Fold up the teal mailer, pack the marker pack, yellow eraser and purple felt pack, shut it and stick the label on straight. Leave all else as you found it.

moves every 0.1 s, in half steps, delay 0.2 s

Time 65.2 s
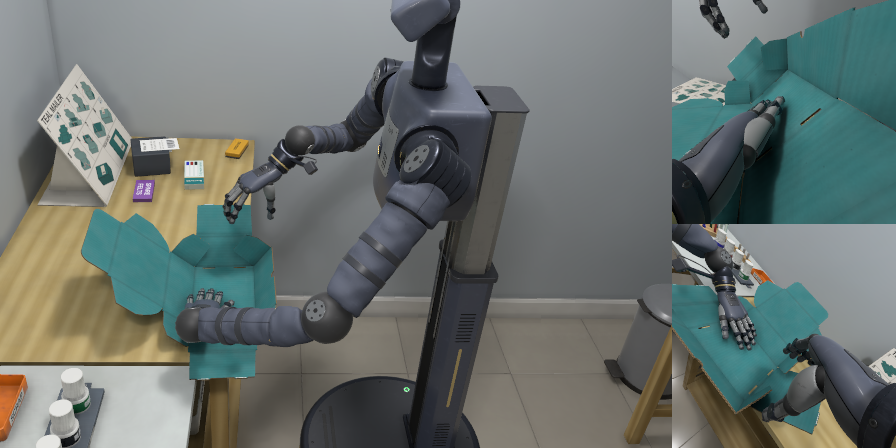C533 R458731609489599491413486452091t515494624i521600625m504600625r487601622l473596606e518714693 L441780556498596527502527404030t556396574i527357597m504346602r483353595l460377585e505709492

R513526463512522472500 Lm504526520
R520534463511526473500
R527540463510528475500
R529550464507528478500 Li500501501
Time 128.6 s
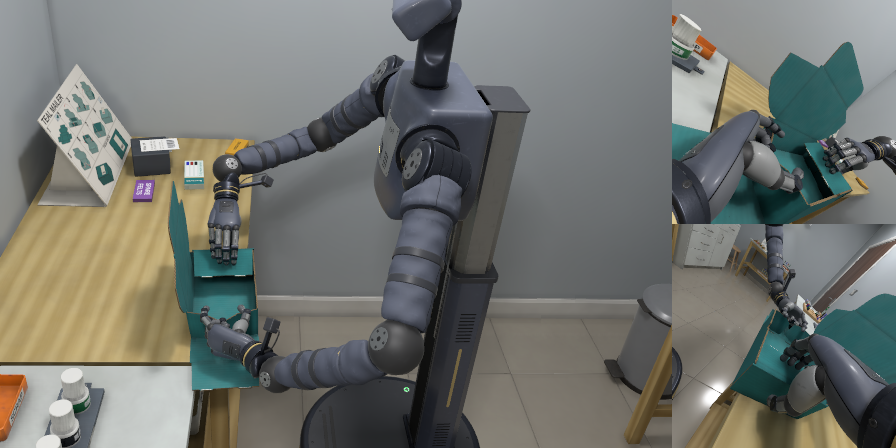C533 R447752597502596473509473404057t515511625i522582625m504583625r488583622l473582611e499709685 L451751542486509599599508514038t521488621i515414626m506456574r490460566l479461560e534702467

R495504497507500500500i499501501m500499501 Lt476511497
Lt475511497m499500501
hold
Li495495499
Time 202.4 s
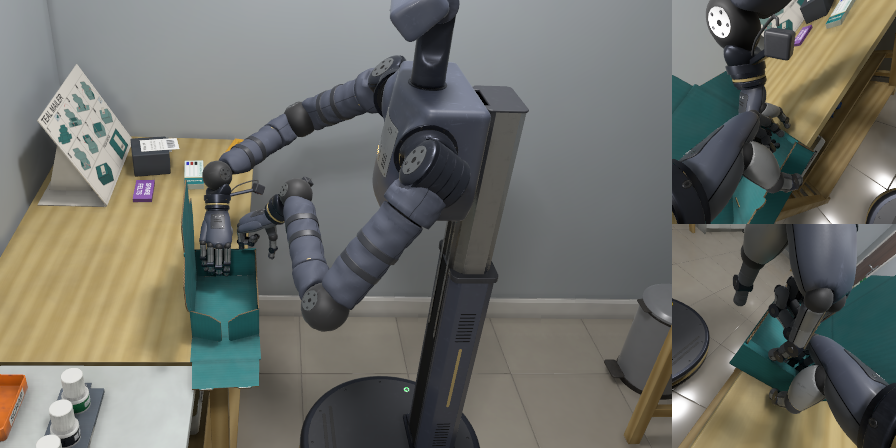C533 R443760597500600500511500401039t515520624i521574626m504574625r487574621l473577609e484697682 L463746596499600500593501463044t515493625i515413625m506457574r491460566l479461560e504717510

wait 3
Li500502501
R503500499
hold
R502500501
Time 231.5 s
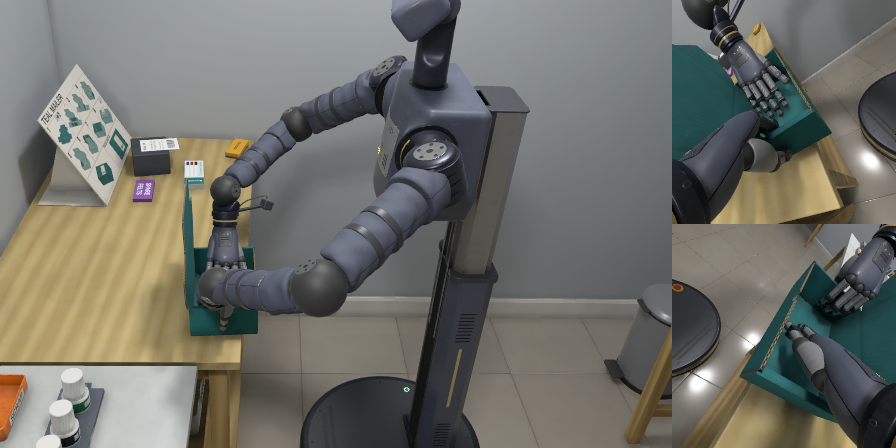C533 R447768595497599517509517402030t556604574i526643597m504653602r482645597l460623585e482699677 L450762543499600500518500402004t514454624i521436624m504434623r487434621l473433609e499674470

R502494504
R502472504
R499440504 Lr501503499
R495412504m500501499 Lt504473486i499513496m500504499
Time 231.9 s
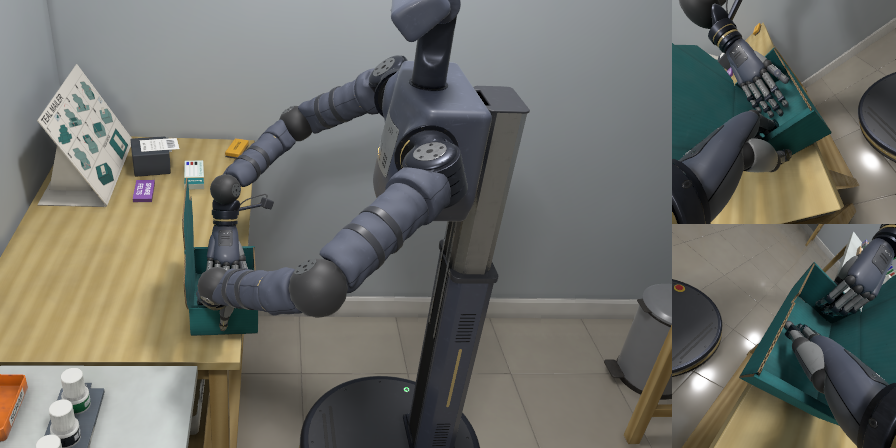C533 R448766595498598518509519402028t556604574i526643597m505651604r482645597l460623585e481698677 L450762543500600500518500402004t514453623i521435624m504434624r487433621l473433609e499674470

R496400507m499504496
R493402510500504500500e485456522 L502508501
R485426522497516501500m499503497e498462532 L497504508
R475454536494530501500 L491502520498502499500
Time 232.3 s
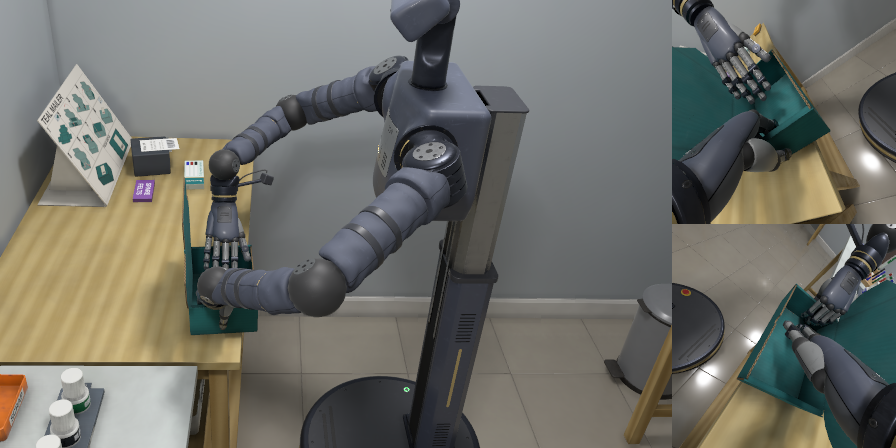C533 R447748597498598521509521403029t556604574i526643597m505651604r482645597l460623585e478692680 L450762544500600500518501402004t515453623i521434624m504433624r488433621l473433609e499674471

R474474543494536501500 L476500542
R474484543493536503500 L464502560500502500500
R475488541493534503500 L459502569500502500500
R472486541492534504500 L457502570500502500500t503475487i500515495m500506498
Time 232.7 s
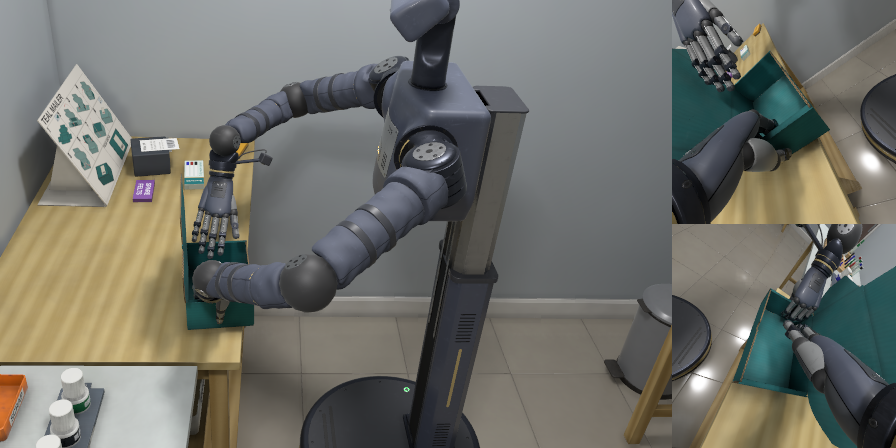C533 R442738604500599517488517402030t556604574i526643597m505653602r482645597l460623585e480686688 L446761550500600500516500401004t515452623i521434625m504433624r488433621l473433609e495675474

R475486541492536504500 L456502572500502500500
R475486541493536503500 L456502572499502502500
R475486541493534503500 L456502572499502502500
R475486541493534503500 L455502573500502500500
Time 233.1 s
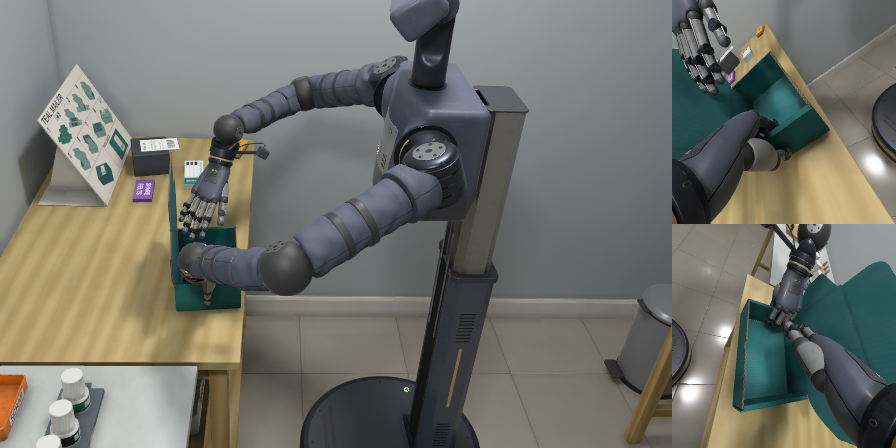C533 R437735612501599511462511408030t556604574i526643597m505653602r482645597l460623585e486684696 L436762565501600500515500401004t515452623i522434624m504433624r488433621l473433609e486678487

R475488541493536503500 L455502573500502500500
R473486540493536503500 L456502572499504502500
R475486536492534504500 L457502570
R478488536493530503500 L459502569
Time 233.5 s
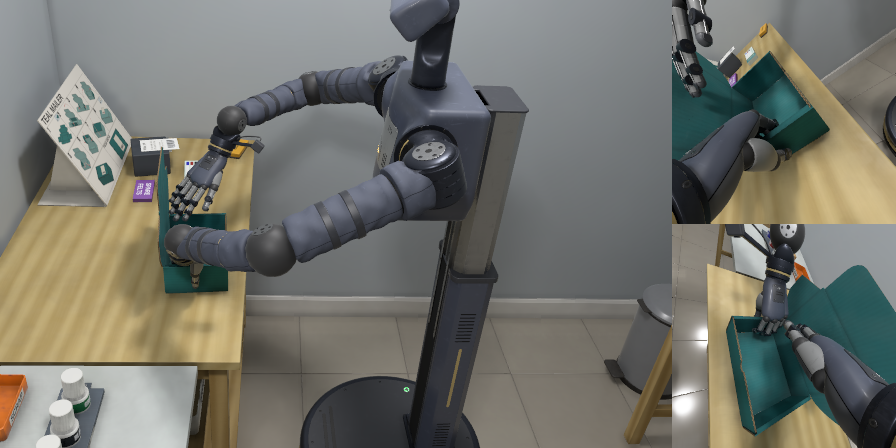C533 R431732621502600505439505421030t556604574i526643597m505653602r482645597l460623585e491682702 L427762581501600500513500401004t515453623i522434624m504433624r488433621l473434609e478681504

R483492529496524502500 L465502556502502501500
R487492520496518502500 L474502543
R494496508 L485502522
L496502507499500502500
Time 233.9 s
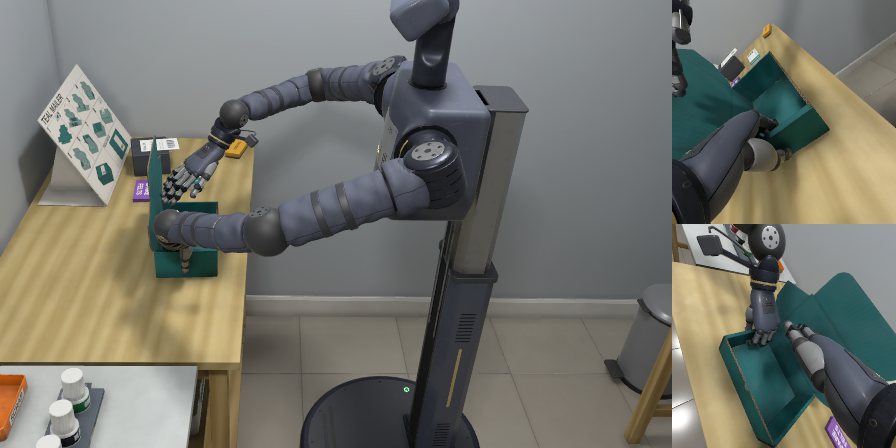C533 R427729628500600501424501435030t556604574i526643597m505653602r482645597l460623585e495681705 L419762594501600501511500401004t515453623i522434624m504433624r488433621l473434609e475683522

hold
hold
hold
hold
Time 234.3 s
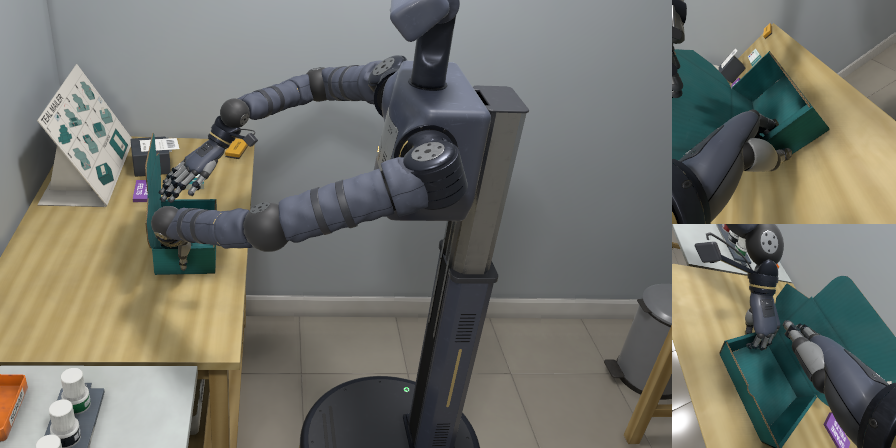C533 R426729628500600500423500437030t556604574i526643597m505653602r482645597l460623585e495681706 L418762596500600500510500401004t515452623i522434624m504433624r488433621l473434609e475684527

Lt502475487l501500500
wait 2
Rt503498501i499499502m500499501 Lr500502500l499501500
Rt519481511i496491510m499478517r501491509l500499502
Rt521453530i492479519m499431522r503452523l502481514
Rt501424544i491470522m501399491r506409505l511438515 Lt501475487i499515495r500503499
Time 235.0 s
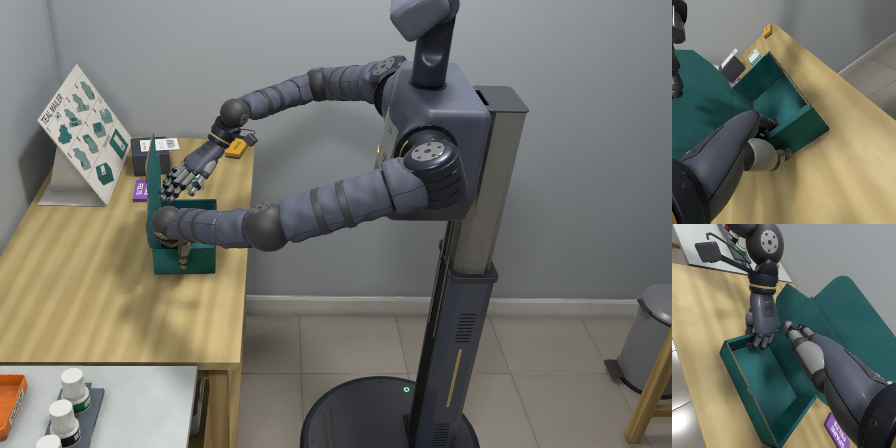C533 R426729628500600500423500437030t557603575i526643598m505653603r482645597l460623585e495681706 L418762596500600500511500401004t515452623i522434624m504433624r488433621l473433609e475684527

Rt457409541i493471517m502417460r507409466l517420486
Rt445427523m504458451r505444447l514439462
Rt453456505m502491473l511475463 Ll501500500
Rt477480497m500498491l506497483
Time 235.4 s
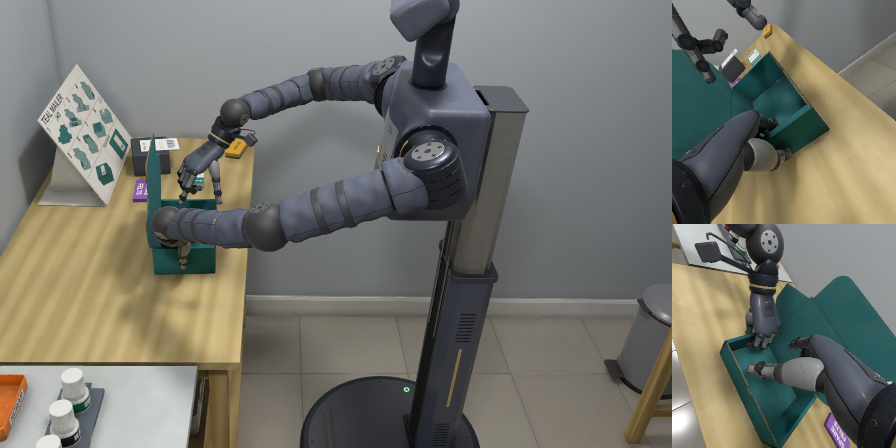C533 R426729628500600500423500437046t552519624i516611622m506548592r489546592l470548591e495681706 L418762596500600500510500401004t515452623i521434624m504433624r488434621l472434609e475684527

Rt489492498m500499497r500499496l502500494
Rl501501496
Rl500500498
Rl500500498
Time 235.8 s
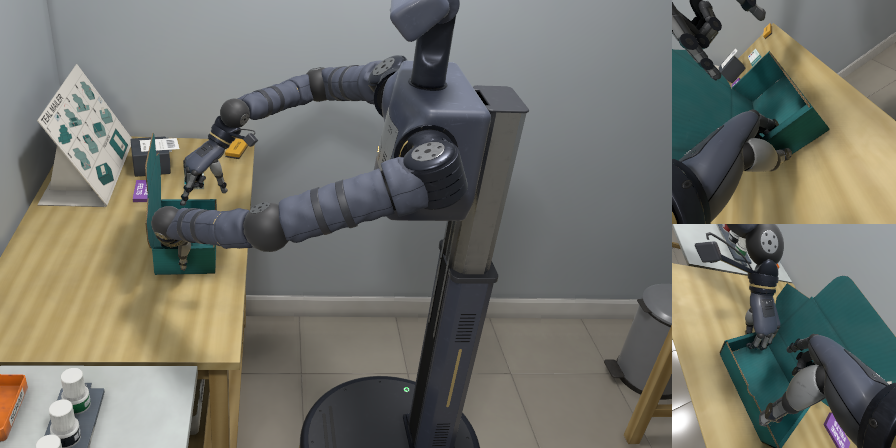C533 R426729628500600500423500437072t516489623i516606623m506544575r490540567l479539562e495681706 L418762596500600500510500401004t515452623i521434624m504433624r488433621l473433609e475684527

hold
hold
Lt501476488l499501500
hold
hold
hold
Ll501500500
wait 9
R505504489500508500500t500509501i499490502 L499504497
R514510476500514500500t500517501i499481502 L499506497
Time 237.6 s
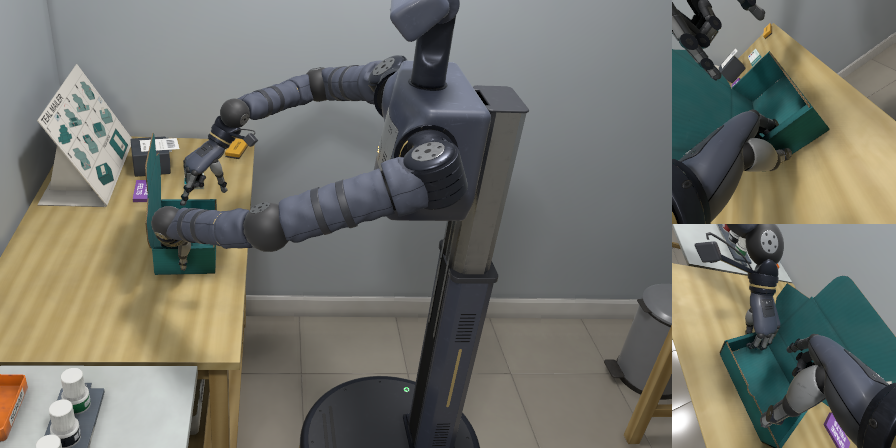C533 R426729628500600500423500437072t515488623i516606623m506544574r490540566l479539560e495681706 L418762596500600500511500401004t515453623i521434624m504433624r488434621l473433609e475684527

R525516456500522500500t500516501 L499508497
R531520444501528498500t500504501i500496501
R534524436501532498500t500514500i501487500m500500498r500501498l500500498
R531524432502534501500t500507500i501495500m501500500r500501500l500500499e476546450
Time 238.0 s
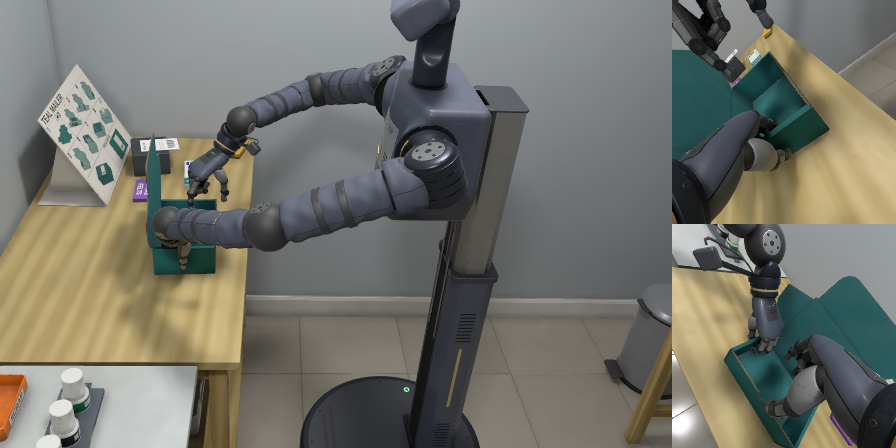C533 R430731622500600500415500447048t515504624i515589625m506544574r490540566l479539560e494684704 L418762596500600500511500401004t515453623i521434624m504433624r488434621l473433609e475684527

R528530437501528503500t501517499i501485499m500500498r500501498l500500498
R521534447500520500500t500496500i500505500m500500501r500500501l500500501
R511538462500512500500 Lt500477488m501506497l499501500
R504538476500504500500
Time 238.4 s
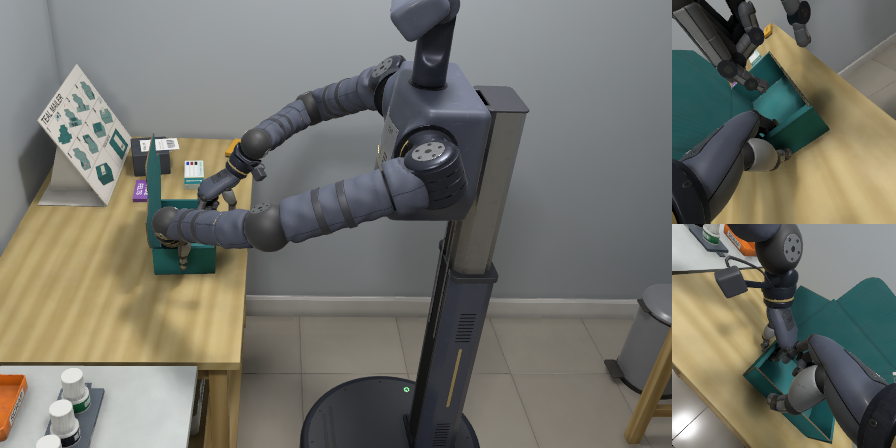C533 R437737608500600500406500467031t515515624i516579625m506544573r490541565l478539558e490694693 L418762596500600501511501401004t515453623i521434624m504433624r488434621l473433609e475684527

R501524488
Lm500506498l500499500
hold
hold
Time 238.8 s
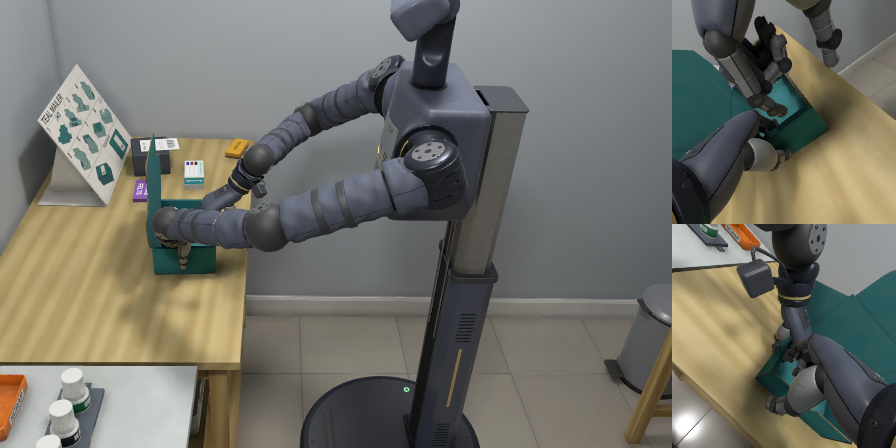C533 R438743604500600500405500470043t515507625i515586626m506544574r490540566l478539559e490700687 L418762596500600501511501401004t514453623i521434624m505434623r488434621l472434610e475684527

hold
Ll500501500
hold
R497500501
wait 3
R498514499
R501528498
R503532499
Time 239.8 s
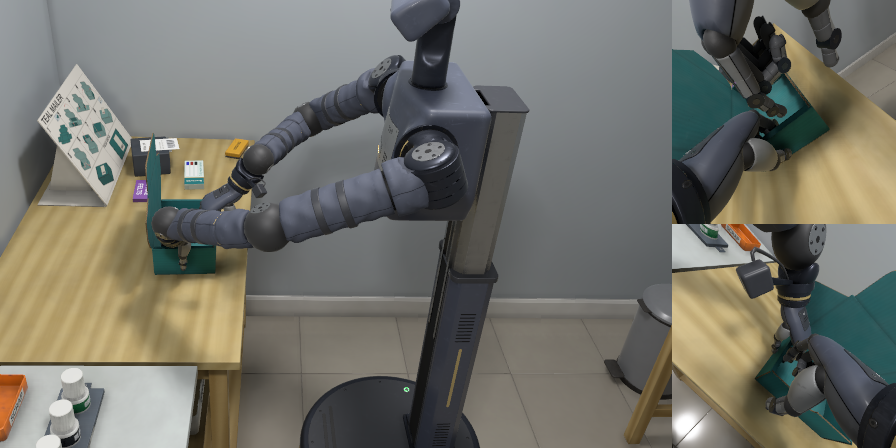C533 R438743604500600500405500470043t515507625i515586626m506544574r490540566l478539559e490699687 L418762596500600501511501401004t514453623i521434624m505433623r488434621l473433610e475684527

R503530502
R506540506i500501500
R507548507
R506548509
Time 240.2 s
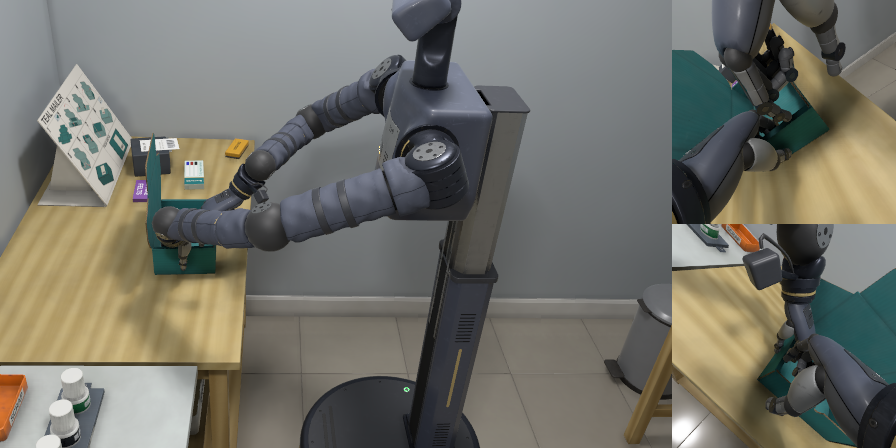C533 R438746603497600499405497470043t515507625i514586625m506544574r490540566l478539559e491701687 L418762596499600500511500401004t514452623i521434624m505433624r487433621l473433610e475684528

Ri502500501
hold
L497506498
hold
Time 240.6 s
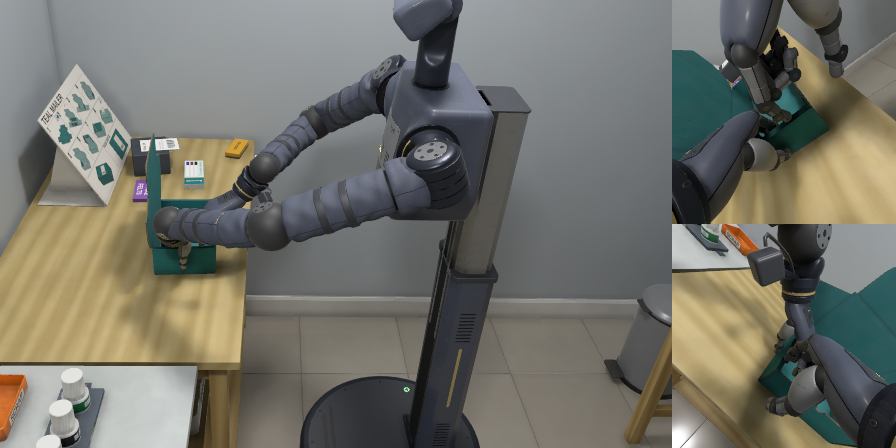C533 R439747603493600497405493469044t515507625i514588625m506544574r490540566l478539559e493702688 L418762596499600500511500401004t514452623i521434624m505433624r487433621l472433610e475684528

Ri503499501
hold
Ri503498502
R503540507t500496500i503503502 Lt500483492i499512496m500505498r500502500
R499526504t500491500i503509502 Lt500494498i500504499m500502499r500501500
R496510502i503511501e481490492 Lt500501500i500499500m500499500r500499500l500499500
R493490500i503511499 Lt500502500i501498500m500498500r500498500l500497500
R491468503i502508498 L497504498t500503500i500497500m500497500r500496500l500496500
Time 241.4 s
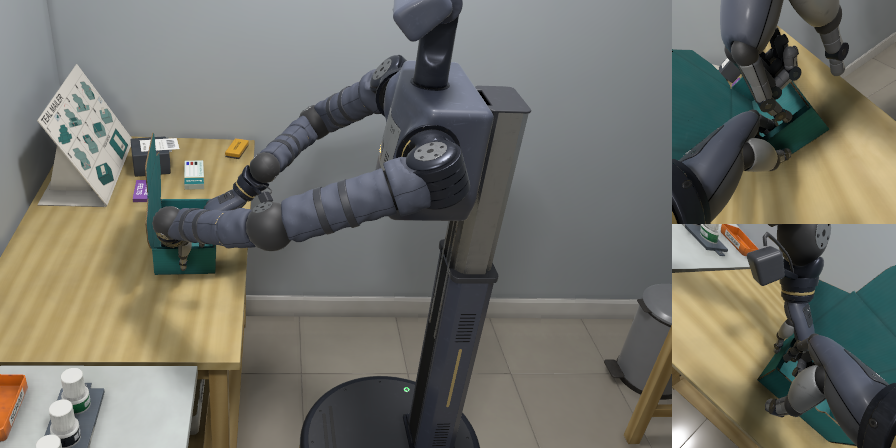C533 R439747604494600498405494470048t515503625i515588626m506544574r490540566l478539559e493702688 L418762596499600500511500401005t514453623i521433624m504433624r487433622l472433610e475684528

R490448525502496494500i500502499 L498490506500496500500t500504500i500496500m500496500r500495500l500495500
R495444557502492497500i498501499 L500472517500492500500t500523501i500487501m500487501r500489500l500489500
R493456589501488498500i497501499 L501456520500492500500t501524501i500489501m500489501r500492500l500493500
R489474606500486500500i498502498 L499446516500494500500i500494500m500494501r500497500l500497499
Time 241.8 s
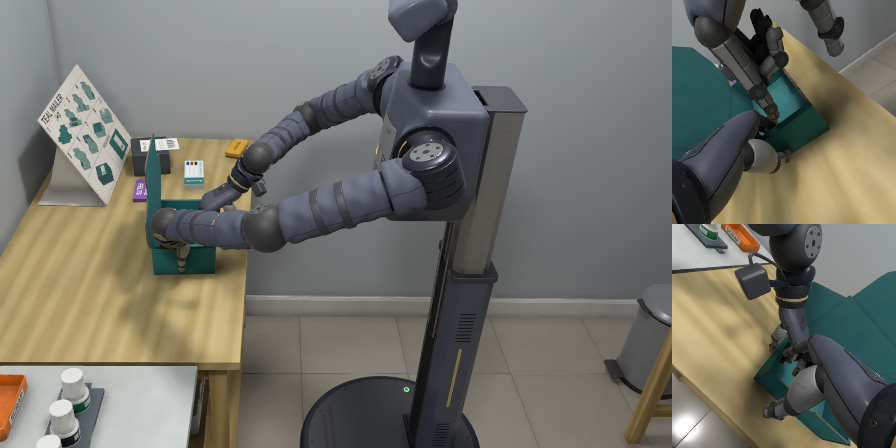C533 R437741606500600500405500469058t515498625i518596627m506544574r490540566l478539559e490698690 L417762596500600500512500401012t514456624i521430624m505430624r487429622l472429610e475684527

R486484614498484499500i499503498 L498428506500496500500i500502500m500501501r500503500
R487484612498484499500i499504498e558424575 L501412498503496499500i500505500m500505501l500501500
R487482612500484500500 L507422486514494505500i500505500m500506500
R488482610500484500500i500504498 L515444478526492508500
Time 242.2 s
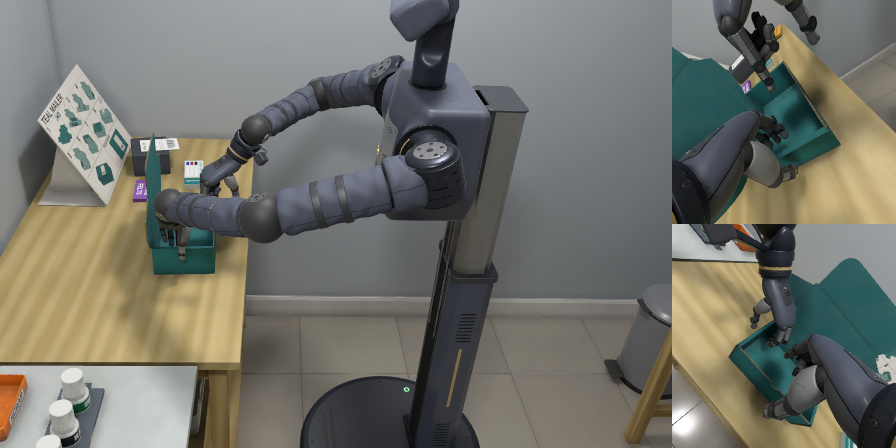C533 R435734627500600500409500459056t515498625i515593627m506544574r490540566l478539559e499685706 L417750600500600500516500401044t515479625i521421625m504420625r487423622l472423609e472676524

R488484610500486500500i500504498 L518466473532490510500
R487484612500486500500i500504498 L520480475535488509500
R487484609500484500500i500504498 L518488476537488510500
R488484603500486500500i500504498 L517490478537488510500
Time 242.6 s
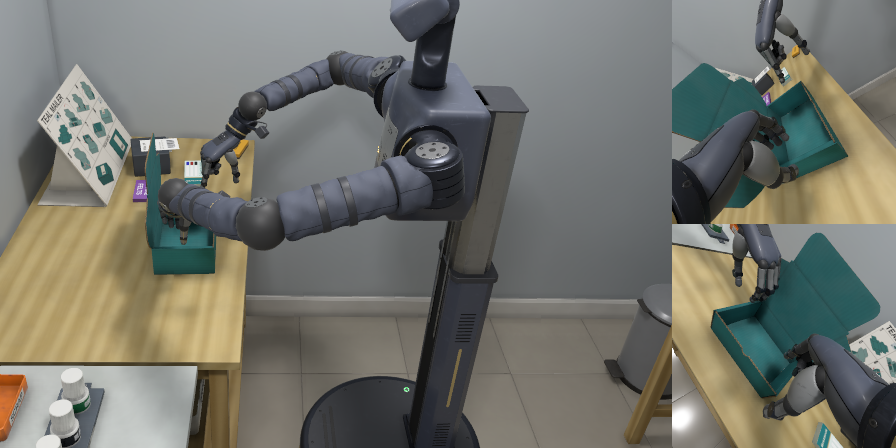C533 R432730651500600500414500449056t515498625i515593627m506544574r490540566l478539559e511671718 L419736597494599516522516404039t515480625i521425625m505426625r487425622l472423609e474672508

R490488583500488500500i500504498 L518490476535488509500
R495492557500490500500i500504498 L520490475534488511500
R498496528i500504498 L521490469534486511500
Ri500504498 L524490461533482508500
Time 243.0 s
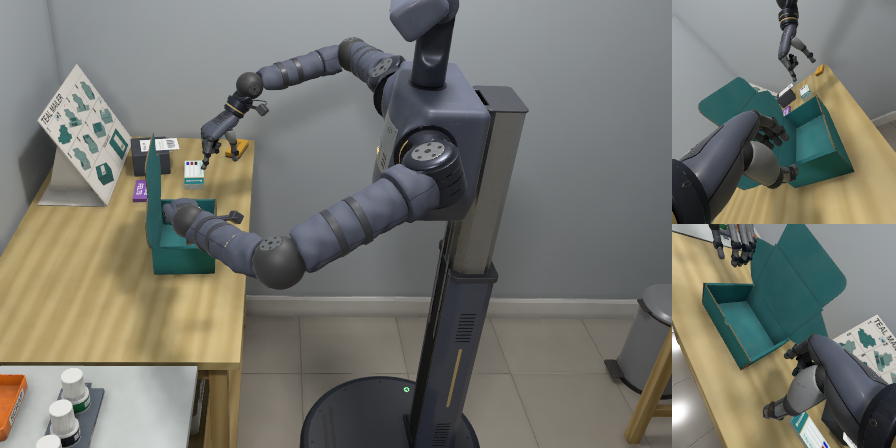C533 R429727673500600500419500441056t515498625i515593627m506544574r490540566l478539559e518663722 L423733593484590540528543414039t515480625i521426625m505426625r487425622l472424609e484682493

Ri500504498 L532490442525476505500
R501500498i500504498 L538492422517472500500
Ri500505498 L539492413504470493500
Ri500505498 L539496410496470488500
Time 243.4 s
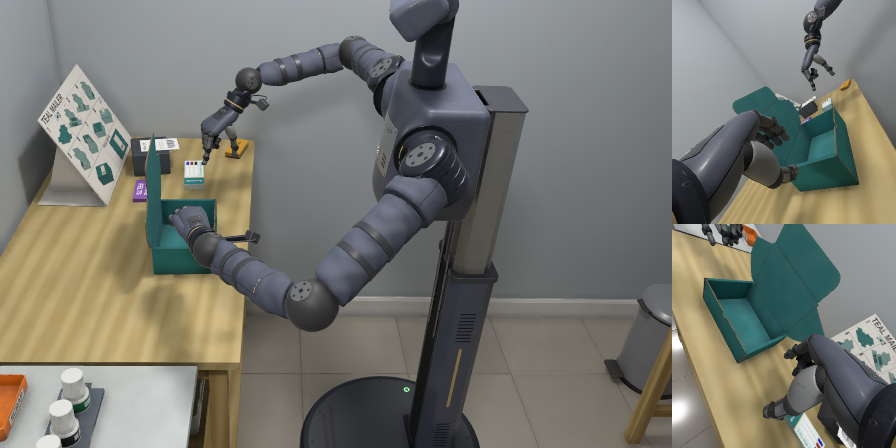C533 R429726676500600500421500439056t515498625i515593627m506544574r490540566l478539559e519662722 L428730584472578556535562430039t515480625i521426625m505426625r487425622l472424609e500695482

L537496406490470486500
R499502502i500504498 L537500402485470483500
Ri500504498 L537500399483468482500
Ri500504498 L538502400485468480500
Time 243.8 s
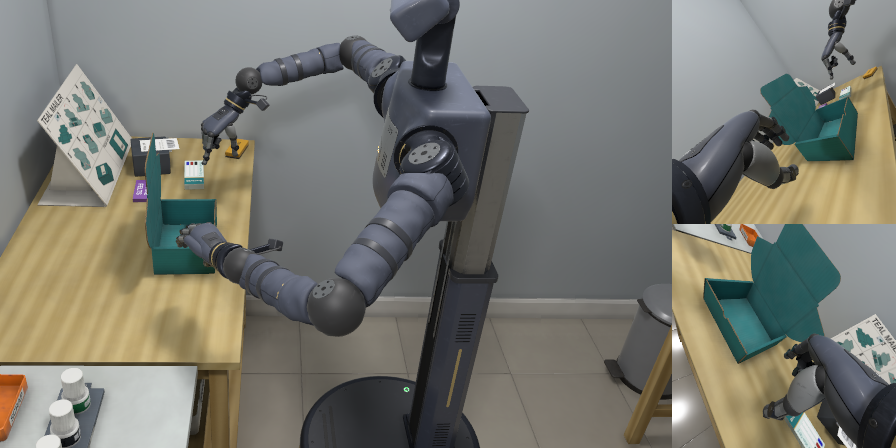C533 R429726676500600500421500439056t515498625i515593627m506544574r490540566l478539559e519662722 L436729565465581548554559440039t515480625i521426625m505426625r487425622l472424609e507677465

Ri500504498 L538500400486470481500
Ri500504498 L536500401485470483500e558448467
Ri500504498 L534500403485470483500e567466468
Ri500504498e500500500 L536500404483472482500e574478473
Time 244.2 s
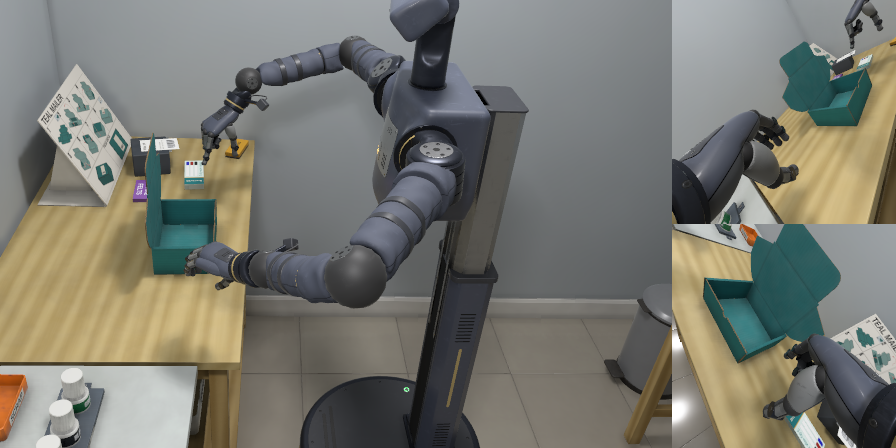C533 R429726676500600500421500439056t515498625i515593627m506544574r490540566l478539559e519662722 L444729542467589531574545450039t515480625i521426625m505426625r487425622l472424609e515657457

Ri500504498 L535500405485472483500e580490474
Ri500504498 L533500411487472484500e579502479
Ri500504498 L527500429487478487500e564508488
Ri500505498 L520500449491484489500
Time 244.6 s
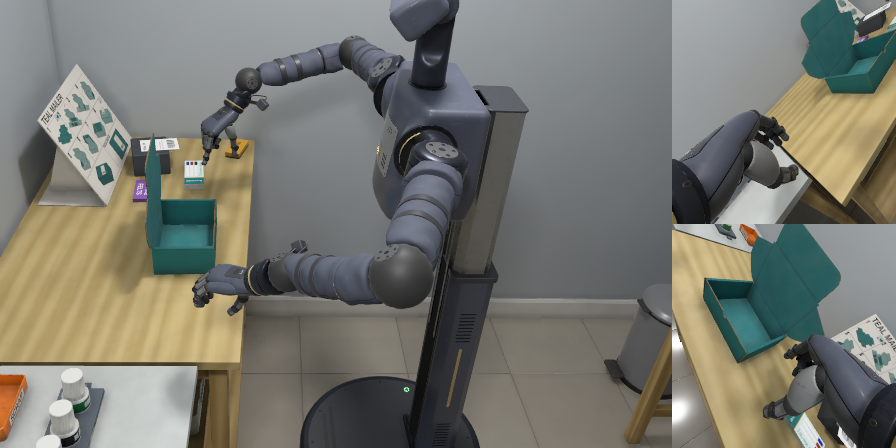C533 R429726676500600500421500439056t515498625i515593627m506544574r490540566l478539559e519662722 L452729521474595515589530465039t515480625i521426625m505426625r487425622l472424609e531652451

Ri500505498 L509500472
hold
Ri500504498
Ri500504498
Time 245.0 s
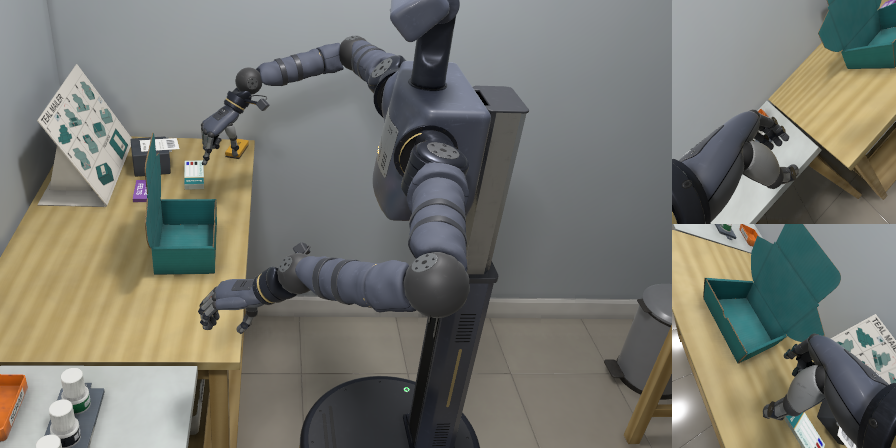C533 R429726676500600500421500439056t515498625i515593627m506544574r490540566l478539559e519663722 L457729509480598506595521475039t515480625i521426625m505426625r487425622l472424609e542653449

Ri500504498
Ri500504498
Ri500504498
Ri500504498
Ri500504498
Ri500504498
Ri500504498
Ri500504498
Ri500505498
R503500499i500505498 L501498498
hold
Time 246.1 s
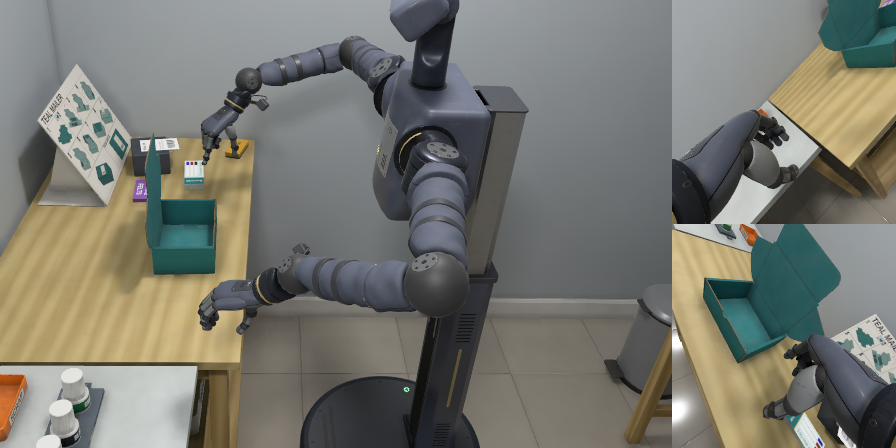C533 R429726676500600500421500439056t515498625i515593627m506544574r490540566l478539559e519663722 L457729509480598506594521475039t515480625i521426625m505426625r487425622l472424609e542653449

Ri500504498
Ri500504498
Ri500504498
Ri500504498
Ri500504498
Ri500504498
Ri500504498
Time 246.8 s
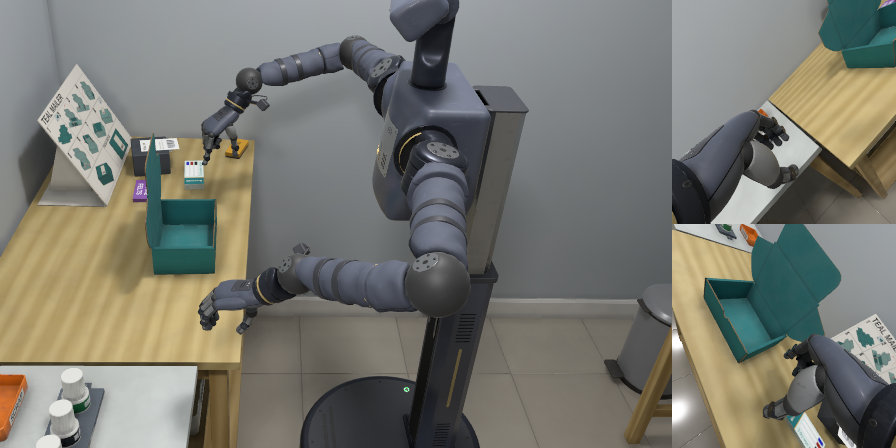C533 R429726676500600500421500439056t515498625i515593627m506544574r490540566l478539559e519662722 L457729509480598506594521475039t515480625i521426625m505426625r487425622l472424609e542653449

Ri500504498
Ri500504498
Ri500504498
Ri500505498
Ri500505498
hold
Ri500504498
Ri500504498
Ri500504498
Ri500504498
Ri500504498
Ri500504498
Ri500504498
Ri500504498
Ri500504498
Ri500505498
Ri500505498
hold
Ri500504498
Ri500504498
Ri500504498
Ri500504498
Ri500504498
Ri500504498
Ri500504498
Ri500504498
Ri500504498
Ri500505498
Ri500505498
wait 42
R493510488500506500500t500503500i500502498
R486522474500514500500i500498498
R477534455501524498500t500503499
R470542444501530498500t500503500i500499499
R472546442500528500500t500503500i500498500
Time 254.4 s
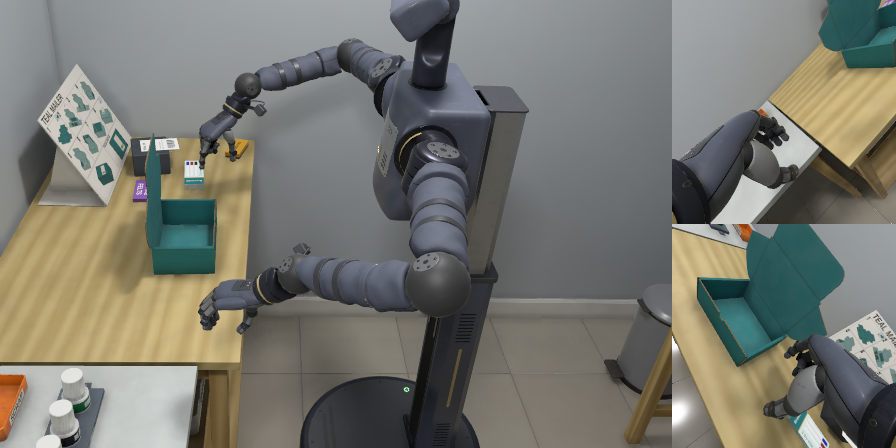C533 R427730673500600500417500445053t515500625i515592626m506544574r490540566l478539559e517664721 L457729509480598506594521475039t515480625i521426625m505426625r487425622l472424609e542653449

R479548449501524503500t500501500i500499500
R489544463501514503500
R498536474500506500500
R501522488500502500500
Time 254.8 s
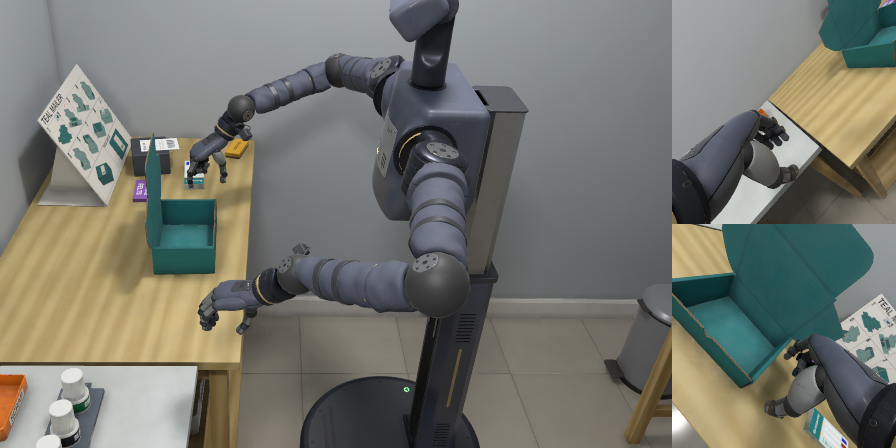C533 R422740661500600500408500462049t515503625i515590625m506544574r490540566l478539559e509674716 L457729509480598506594521475039t515480625i521426625m505426625r487425622l472424609e542653449

hold
R500500500
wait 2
R500512500
R501526498
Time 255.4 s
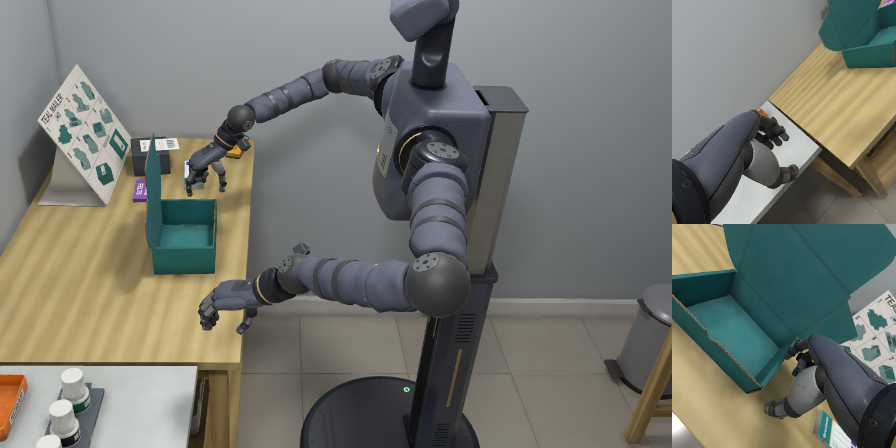C533 R422744659500600500407500463050t515502624i516590625m506544574r490540566l478539559e507677714 L457729509480598506594521475039t515480625i521426625m505426625r487425622l472424609e542653449

R504530498
R506530502e497502498
R509540504i500502500e498506496
R508548506
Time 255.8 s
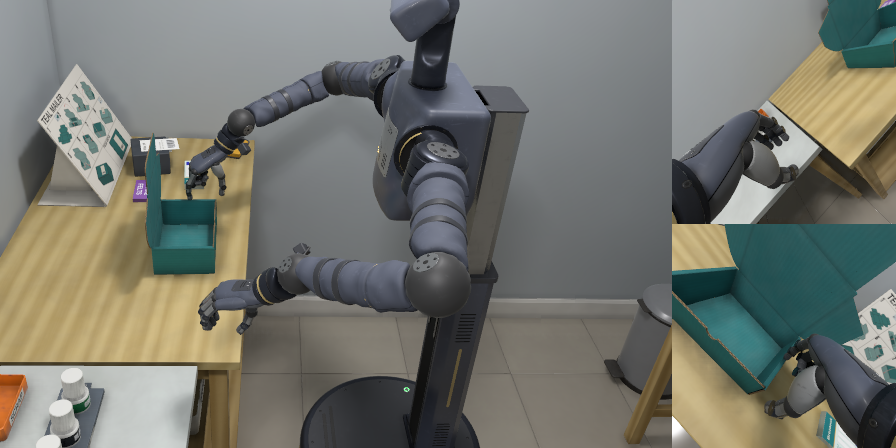C533 R422746658499600500407499463049t515502624i515589625m506544574r490540566l478539559e507679714 L457729509480598506594521475039t515480625i521426625m505426625r487425622l472424609e542653449

R507546504
hold
Ri502499502
hold
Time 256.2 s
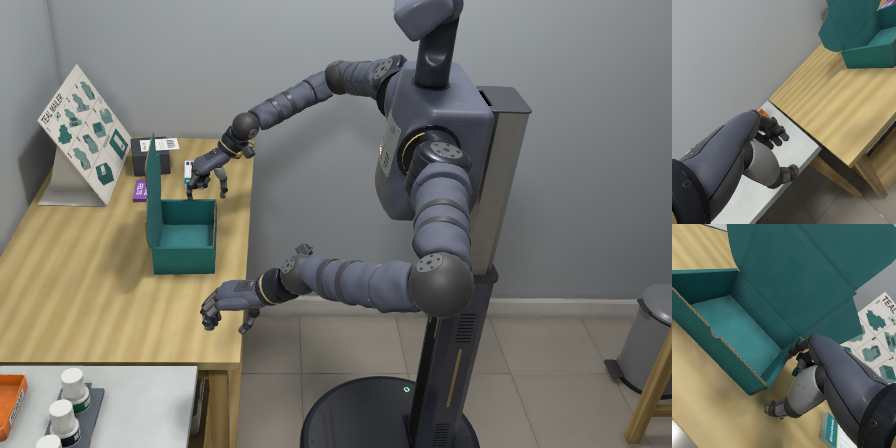C533 R423747658494600498407494463050t515502624i514592624m506544574r490540566l478539559e509678714 L458729508480598506594521475039t515480625i521426625m505426625r487425622l472424609e542652449

hold
hold
Ri503499501
hold
